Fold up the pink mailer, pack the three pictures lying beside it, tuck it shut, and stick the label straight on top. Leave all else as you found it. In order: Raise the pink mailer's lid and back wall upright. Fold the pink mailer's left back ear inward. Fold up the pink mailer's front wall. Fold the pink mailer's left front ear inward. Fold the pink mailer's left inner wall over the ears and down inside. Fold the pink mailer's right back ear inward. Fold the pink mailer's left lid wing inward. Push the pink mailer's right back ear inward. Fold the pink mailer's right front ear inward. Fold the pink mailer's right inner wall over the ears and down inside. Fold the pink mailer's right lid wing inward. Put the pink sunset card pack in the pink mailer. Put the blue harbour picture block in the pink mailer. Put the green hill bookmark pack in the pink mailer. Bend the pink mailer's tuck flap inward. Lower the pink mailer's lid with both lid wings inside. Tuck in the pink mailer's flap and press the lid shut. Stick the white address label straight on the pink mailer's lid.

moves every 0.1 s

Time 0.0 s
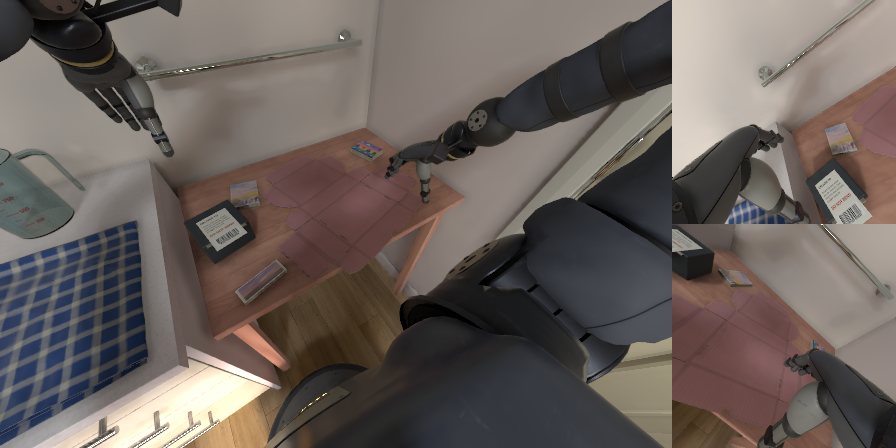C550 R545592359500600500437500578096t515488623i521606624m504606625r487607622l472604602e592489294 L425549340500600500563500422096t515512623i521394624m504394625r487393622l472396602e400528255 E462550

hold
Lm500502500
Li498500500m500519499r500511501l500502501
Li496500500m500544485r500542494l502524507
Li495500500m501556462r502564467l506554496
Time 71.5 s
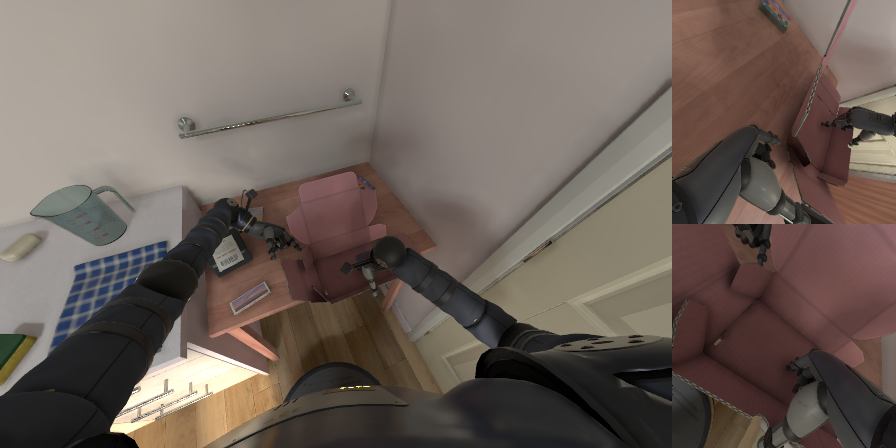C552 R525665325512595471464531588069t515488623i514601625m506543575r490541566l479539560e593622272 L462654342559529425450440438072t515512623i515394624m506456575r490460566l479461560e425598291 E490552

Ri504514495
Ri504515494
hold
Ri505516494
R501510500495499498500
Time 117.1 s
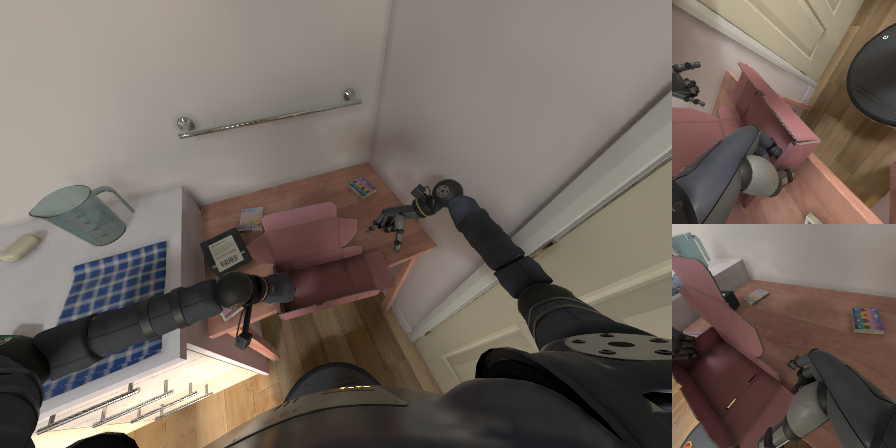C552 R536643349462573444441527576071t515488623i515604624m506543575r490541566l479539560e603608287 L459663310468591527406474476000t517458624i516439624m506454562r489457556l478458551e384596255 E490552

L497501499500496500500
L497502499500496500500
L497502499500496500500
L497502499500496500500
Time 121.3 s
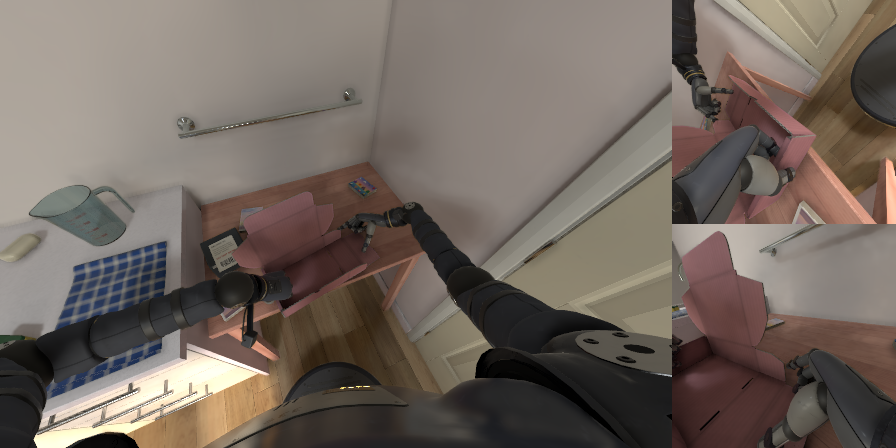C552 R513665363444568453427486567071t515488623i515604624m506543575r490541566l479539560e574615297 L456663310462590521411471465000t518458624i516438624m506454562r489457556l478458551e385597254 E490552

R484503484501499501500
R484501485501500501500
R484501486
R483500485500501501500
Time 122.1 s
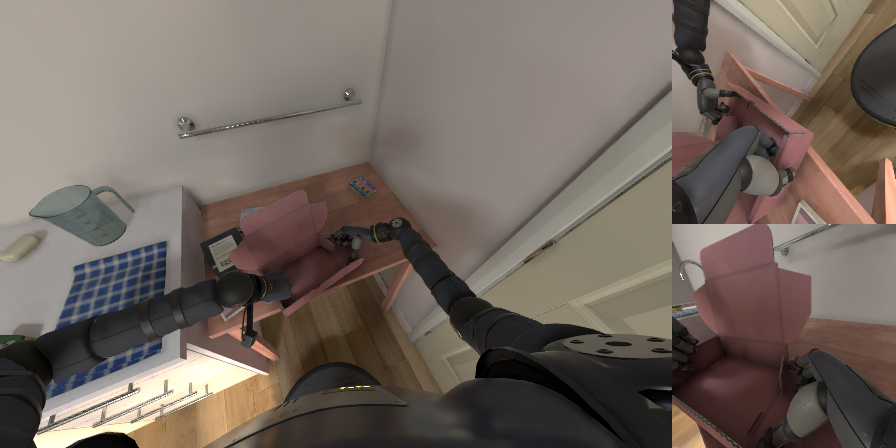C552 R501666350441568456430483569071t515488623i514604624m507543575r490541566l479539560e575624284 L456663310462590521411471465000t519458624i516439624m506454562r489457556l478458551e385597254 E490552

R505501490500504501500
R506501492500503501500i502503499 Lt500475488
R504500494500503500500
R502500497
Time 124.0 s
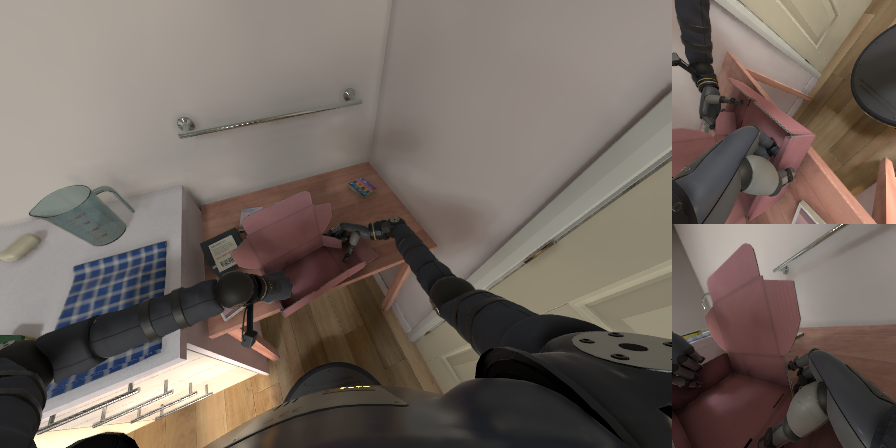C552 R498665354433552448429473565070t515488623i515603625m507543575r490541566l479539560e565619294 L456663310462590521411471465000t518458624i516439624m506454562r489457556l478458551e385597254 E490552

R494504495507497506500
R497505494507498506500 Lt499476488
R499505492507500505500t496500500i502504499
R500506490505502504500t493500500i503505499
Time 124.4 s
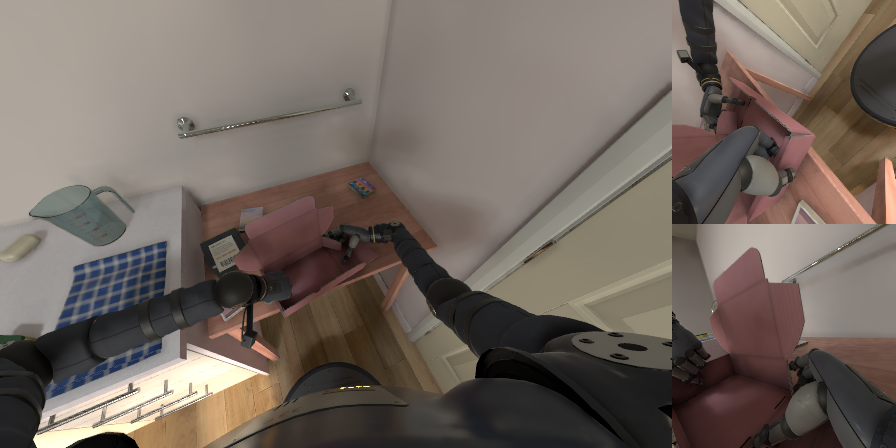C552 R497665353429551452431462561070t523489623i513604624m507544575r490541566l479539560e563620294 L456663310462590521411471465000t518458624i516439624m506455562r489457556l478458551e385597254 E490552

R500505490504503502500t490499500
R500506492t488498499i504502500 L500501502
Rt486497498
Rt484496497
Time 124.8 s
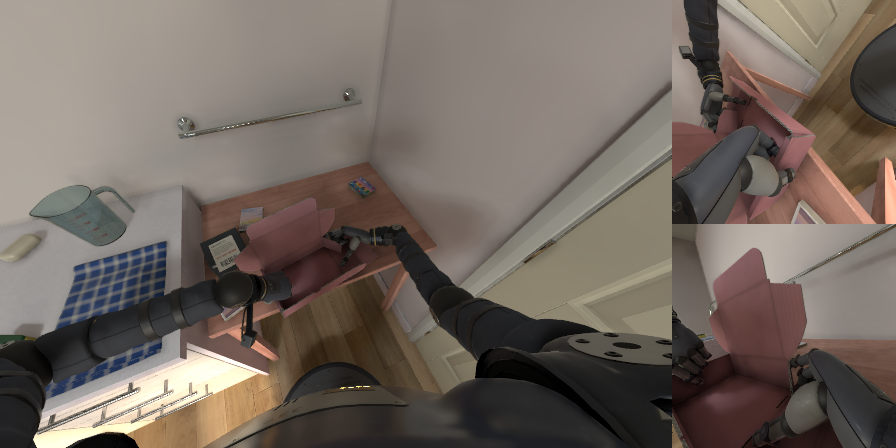C552 R498665352428552454432461562070t523491624i515608623m507544575r490541566l479539560e565622290 L455663310462590521411471465000t518458624i516439624m506455562r489457556l478458551e385597254 E490552

Rt482496497
Rt481495497i503499501
Rt478496496i503498501
Rt479495496 Lt499481492i502513496m500500501
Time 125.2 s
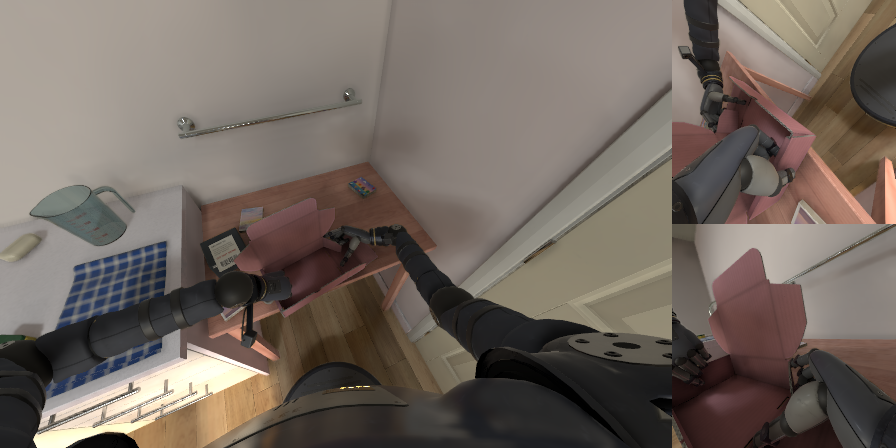C552 R497665352427551454433461563071t522490624i515608623m507544575r490541566l479539560e565622290 L455663310462590521411471465000t518458624i516439624m506454562r489457556l478458551e385597254 E490552

Rt479495495i503497501 L500502502t500494498i501504499
Rt479494495 L500503502t500501500i500499500m500500501
L500504502t500502500i500498500m500500501
Rt480494495i503498501 L500505502t500503500i500497500m500500501
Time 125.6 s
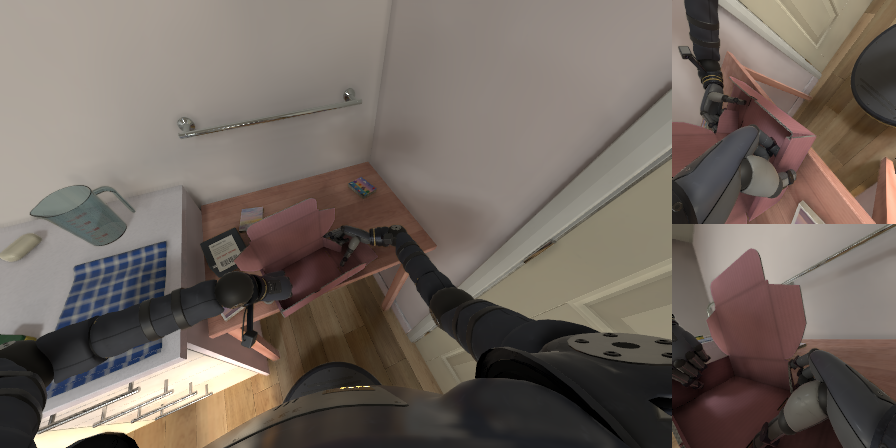C552 R497665352427551455434461564071t521489623i515606623m507544575r490541566l479539560e565622290 L456664310462590522411471465001t518461624i516437624m506454562r489457556l478458551e385597254 E490552

Rt481494495i503498501
Rt481493495 Lm500500501
Rt483493495i503498501 Li500502500
Rt484493495 Li500504500
Rt485492495i503498501 Lt499499499i500505500
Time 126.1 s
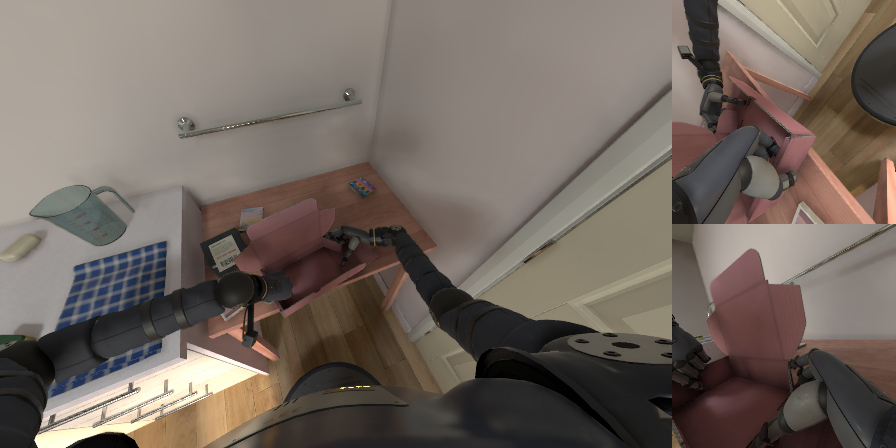C552 R497665352427551455434461564071t522488623i515606624m507544575r490541566l479539560e565622290 L456664310462590522411471465002t518463624i516437624m506454561r489457556l478458551e385597254 E490552

Rt486492495 Lm500501502
Rt483492495
Rt485492496 Li500503499m500501503
Rt486491496
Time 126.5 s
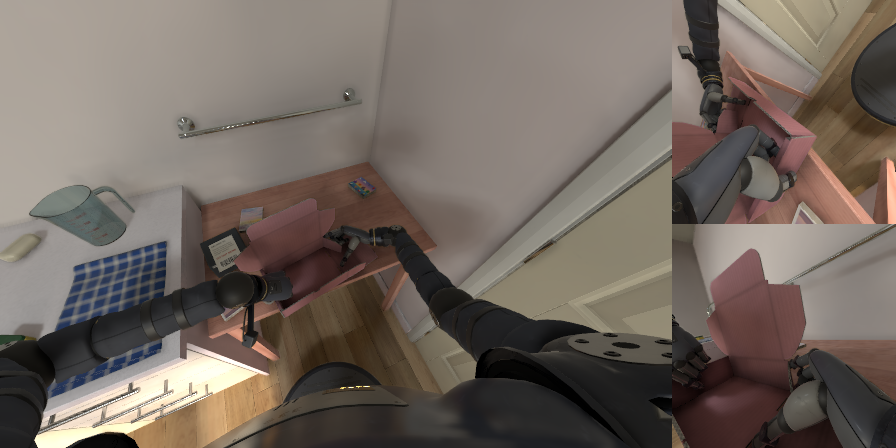C552 R497665352427551455434461564072t522488623i516605624m507544575r490541566l479539560e564622290 L456664310462590522411471465001t518463624i516439624m506455561r489457556l478458551e385597254 E490552

Rt487491495 Li500503499
R501507496t486491495 Li500503499m500500503
Li500503499
R501506496 Lt499497499
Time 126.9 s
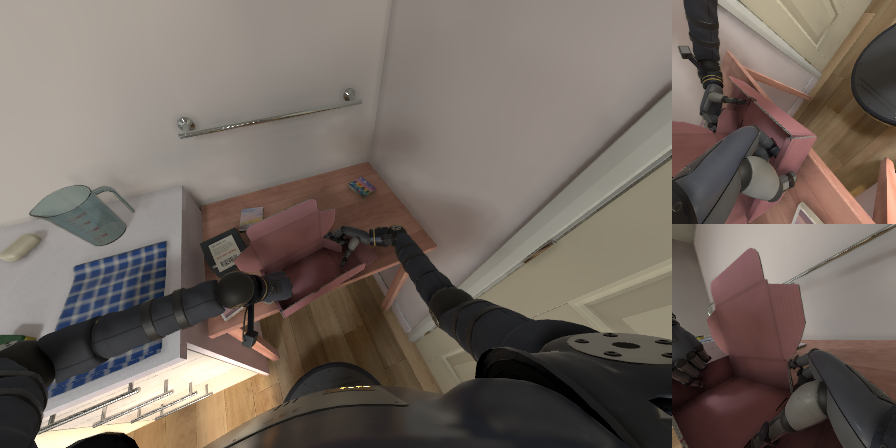C552 R497665352427551455434460563072t523487623i516605624m507544575r490541566l479539560e564622290 L456664310462590521411471465001t518464624i516440624m506455561r489457556l478458551e385597254 E490552

R501504496502499500500t485491495i501499500 L499501501500501500500i500503499m500500503
R503502495502500500500t485491495 L500500500500503500500
R507502492502502500500t485492495 L501500500500504500500t499497500i500504499m500500503
R511503488502504500500 L502500501500506500500
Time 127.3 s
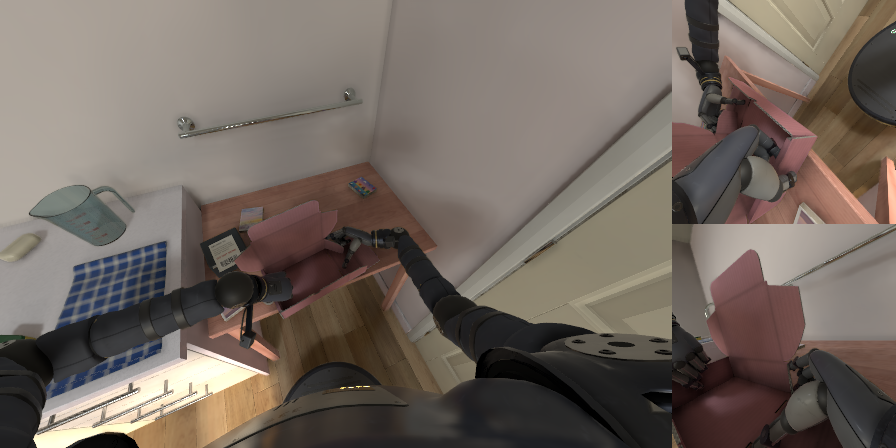C552 R498664350425551457435460565074t521484621i515603625m507544575r490541566l479539560e567624286 L456664310463590523410471468001t518464624i516440624m506455562r489457556l478458551e385597254 E490552

R513504485502505500500t486495497 L503501501500506500500
R513504485501505500500t487497498i502503499 L504501500500506500500t499496499
R513505486501506500500t487498498i502504498 L504500500500506500500i500503499m500499501
R513505486502506500500i502505498 L504500500500506500500t499494498
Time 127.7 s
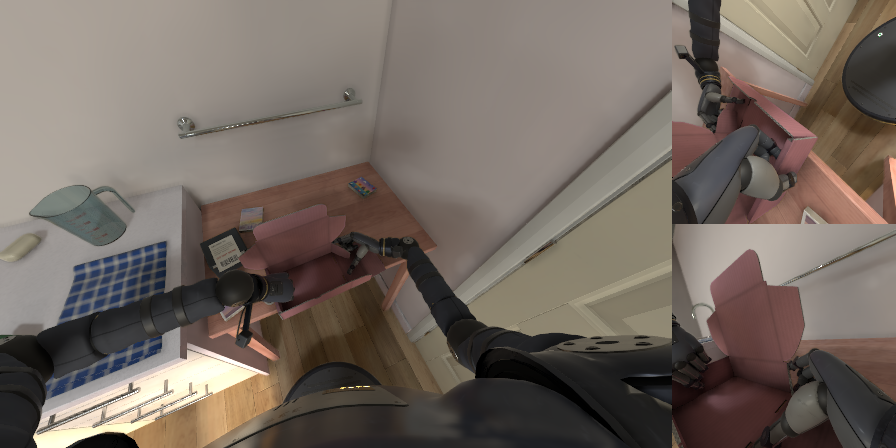C552 R504664346422551464442461571075t520483622i515603625m507544575r490541566l479539560e572628275 L457664310465590526407470477001t518464625i516441624m506455564r489457556l478458551e385596256 E490552

R511505487502504500500t487499498i502505498e511505478 L503500500500505500500m500499500
R509505489502503501500t487499498i501505498e508503484 L503500500500504500500
R505505493502502501500t488498498i501505498 Lt499494498
Rt489498498i501505498 L501501501500501499500i500502500m500500499
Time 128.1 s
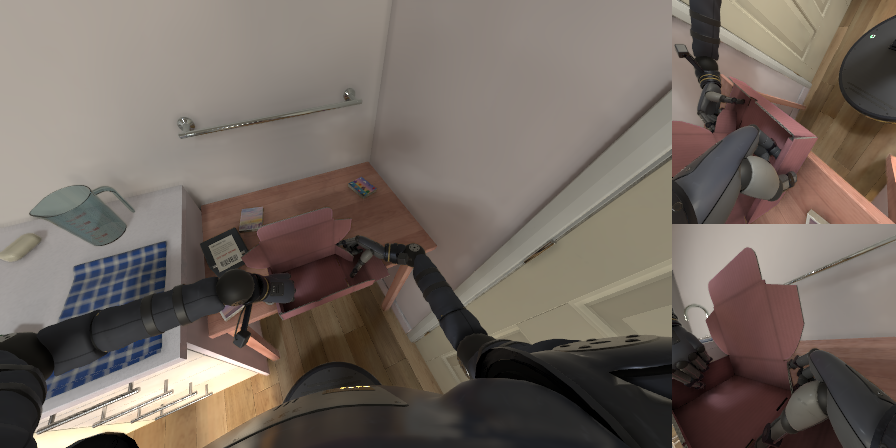C552 R507664343420551470446460574073t518487623i516606624m507544575r490541566l479539560e576629268 L458664310466590528406470482001t518464624i516441624m506454564r489457556l478458551e385595257 E490552

Rt489497497 Lt499493498
Rt489496497i500504498 L500501501500500500500
Rt489495497i500504498 Lm500501499
Rt490495497
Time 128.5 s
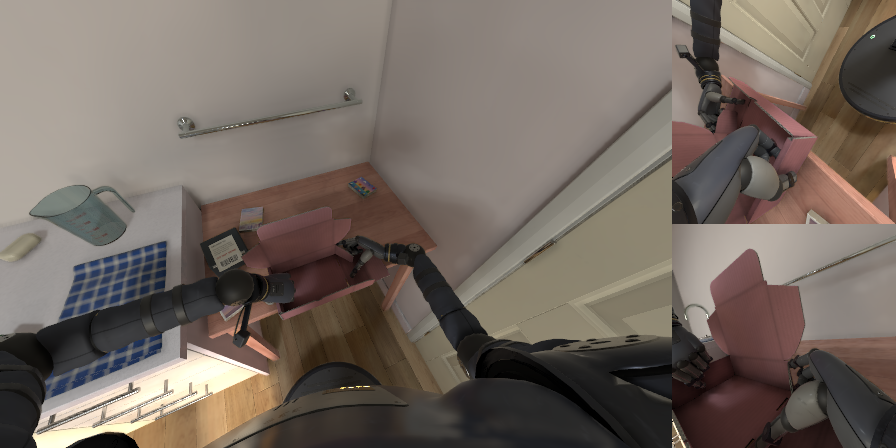C552 R507664343420551469446460574073t518487623i515607623m507544575r490541566l479539560e576629268 L458664310467590528406471482001t518464624i516441624m506454562r489457556l478458551e385595257 E490552

Ri501504498 Lt499493498i500502499
Rt495511501i500501500 Lt498501498i500496499m500501502r500501502l500501501
Rt496515501i500499500 Lt497515499i500484500m500501505r500502504l501502503
Rt496516502 Lt496525499i500474501m500502510r501503505l501502505
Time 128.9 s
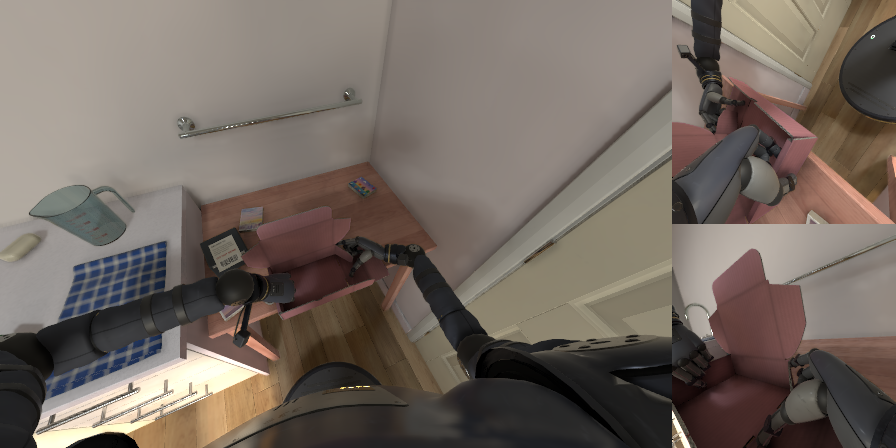C552 R507665342420551469446460574066t518495623i515608623m507544575r490541566l479539560e576629268 L459664310467590528406471482012t516470623i516432624m506456565r490458558l478460553e385595256 E490552

Ri500497501 Lt496526499i499480501r500501506
Lt499515501i499490501m500502509
Rt497542499i500478505m500500498r500500498l500501499 Lt501504501m500500507r500500504l500500502
Rt501571484i502461505m500500497r500500497l501500497 Li500501500m500499503r500500502
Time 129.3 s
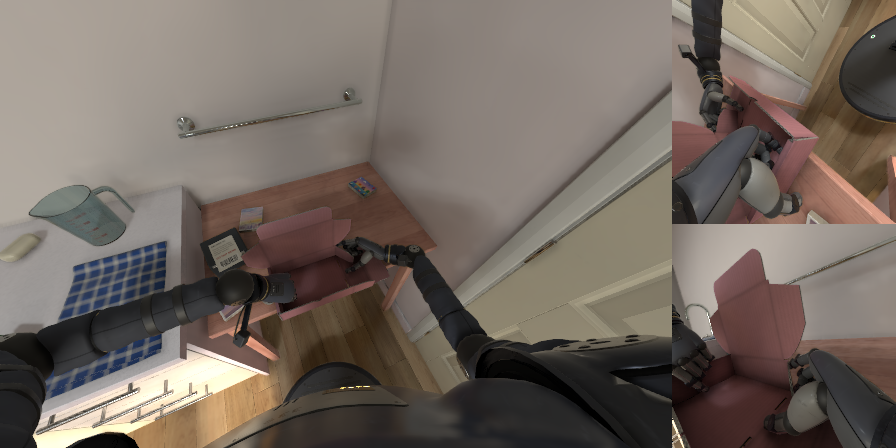C552 R507665342420551470446459574035t515521627i515597626m507544574r490541565l479539559e576629267 L458664310467590528406471482038t514490624i515417625m506457576r490459564l478461557e385595256 E490552

Rt506580472i503447499 Li500501500m500499500r500500502l500500502
Rt506554474i503460495m500500497r500500497l501500497 Lr500500502
Rt501525486i502473491m500500497r500500497l501500497 Lm500500499l501500502
Rt499515492i502479492m500500497 L500496499500498499500
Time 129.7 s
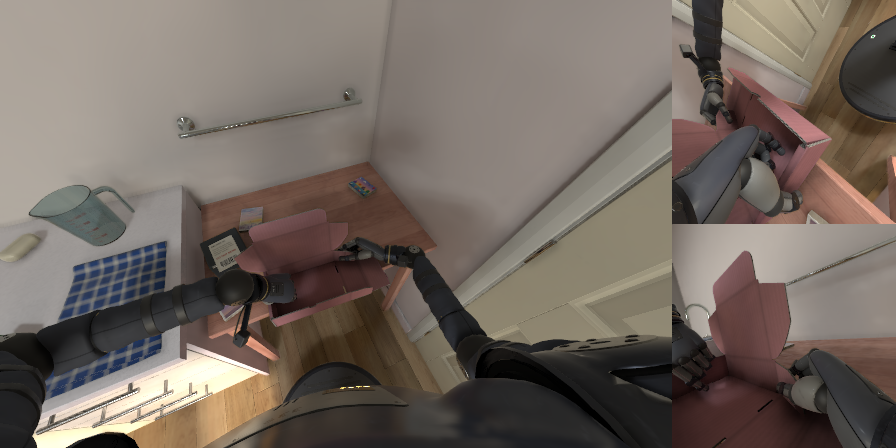C552 R507665342420551470446459574000t519557622i515572627m506547572r490541562l480539555e576629267 L458664310467590528406471482037t515489624i515418625m506456575r490459566l479461559e385595256 E490552

Rt497508496i501490496m500500497r500500497l500500498 L500489499500494498500
Rt496500500i501502499m500500497l500500498 L500481500500489497500
Rt495498500i501505500r499500497l500500498 L499476500500485496500
R502498501t495497500i500506500m500500497r499501498l500501498 L499474499499483496500
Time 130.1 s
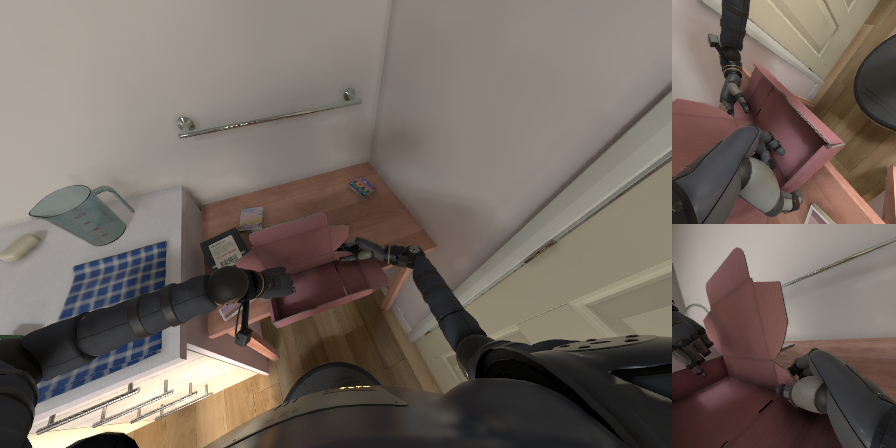C552 R507665342420551470446459574000t517553623i516575625m506548570r490540559l479539553e576629267 L458655309467592522410476465036t515489624i515418625m506456575r490459566l479461559e383595254 E490552

R503495504t496499500m500499498l500501500 L498475498499483495500
R506490507498500498500t499499501m500498499r500501501l500501501 L494479497497484495500
R509487508495501494500t499488503i500491500m500495506r500499507l500499507 L490486496495485495500
R510487508492501490500t500463500i500497500m500495506r500499507l500499506 L488490495494485494500
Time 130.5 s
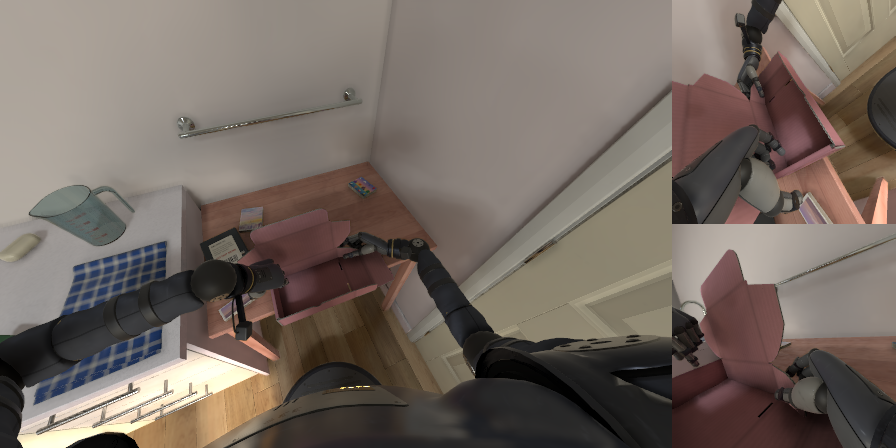C552 R510661345423555468444466576000t516545625i515574625m506545572r490540562l479539556e579628269 L455647307471595509419480445036t515489624i515418625m506456575r490459566l479461559e381593252 E490552

R509490506491501491500t501456496i500507500m500496506 L489494495494488495500
Rt501463497i500516500m500499502r500500502 L495497498497494498500
Rt499480498m500501500r500500501l501500501
R500500500500500500500t498494501i500507500m500501499r500500501
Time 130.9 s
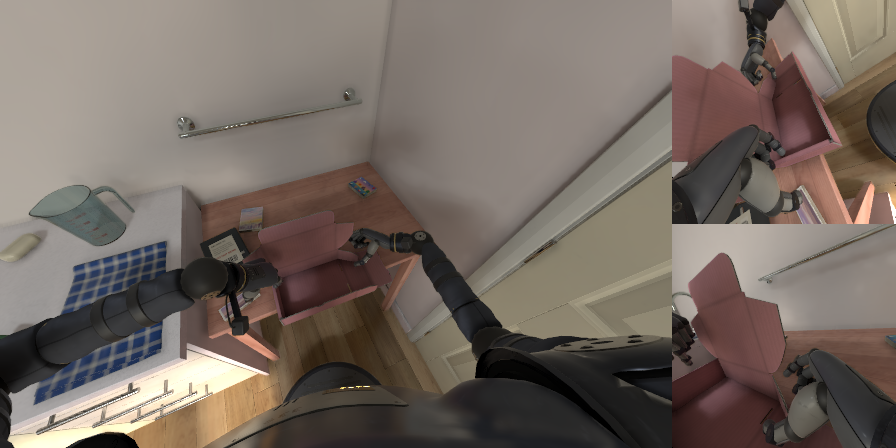C552 R512659346426557465443474578047t516504623i515588625m506543575r490540565l479539559e583626271 L453646306473596503423481439036t515489624i515418625m506456575r490459566l479461559e379591249 E490552

R500500500 L500500500
L500500500500500500500
R501498501498500498500 L498499499499498499500
R503496502496501495500 L495497498497495498500
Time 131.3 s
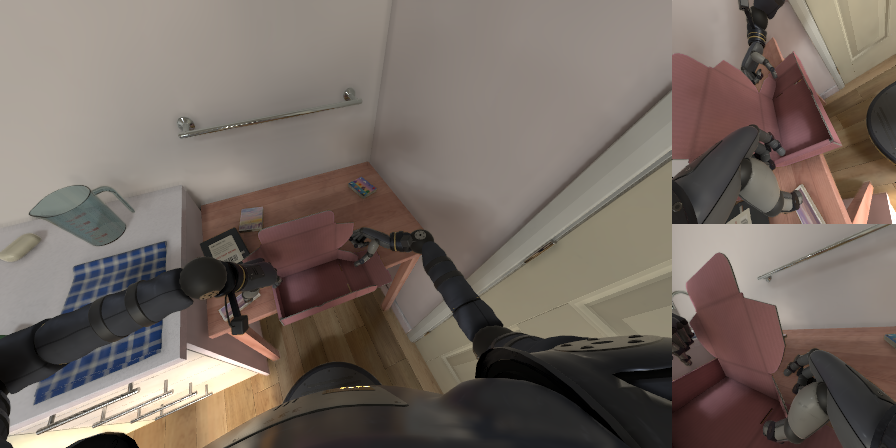C552 R512658346427558464443477579047t515504624i515589625m506544575r490540566l479539560e584626271 L453646306474597501425481437036t515489624i515418625m506456575r490459566l479461559e379591249 E490552

R507493504493501492500 L491496496495491496500
R509491505490501489500 L487494494494488494500
R510489507489502487500 L485493493493486494500
R510489507489502486500 L485493493492485494500
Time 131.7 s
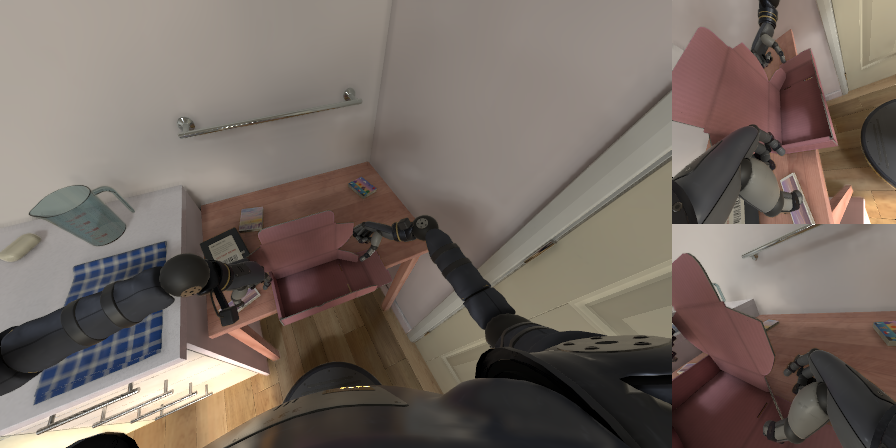C552 R517655348437564457443499582047t515504624i515589625m506544575r490540566l479539560e590622276 L447643303484598488436480426036t515489624i515418625m506456575r490459566l479461559e375587244 E490552

R511489506489501487500 L485494494493485494500
R511489506489501487500 L486494495493486493500
R512488504493498487500 L487494496493486492500
R514487500500493487500 L487496497494486492500
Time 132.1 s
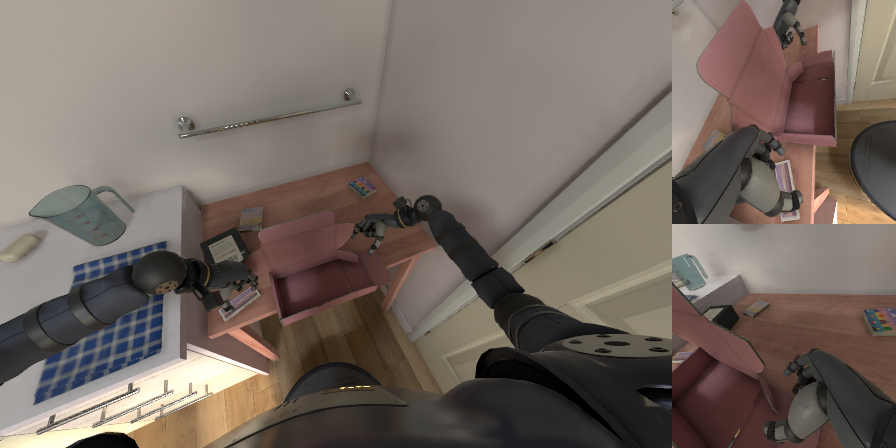C552 R522650350452570448443521580047t515504624i515589625m506544575r490540566l479539560e595615284 L442640300499597476451479415036t515489624i515418625m506456575r490459566l479461559e372582238 E490552

R513487496505489489500 L488497499494486491500
R512488494507487491500 L489497501495486490500
R511489493508486492500 L490499503496487490500
R509490493509486492500 L492501504497487489500
